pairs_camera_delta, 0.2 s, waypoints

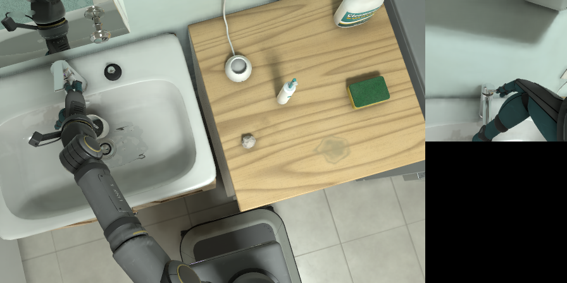R -340 -82 1033, -54 -1 84, 23 -96 13, 81, tips 13 -10 103, 18 87 105, 3 89 105. Camera 2039, -1 -14 -99

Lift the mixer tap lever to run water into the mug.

position x=+6 y=-4 z=-20 thumb thumb_x=+0 thumb_y=-1 thumb_z=+0 index index_x=+3 index_y=-1 index_z=+0 middle middle_x=+0 middle_y=+0 middle_z=+0
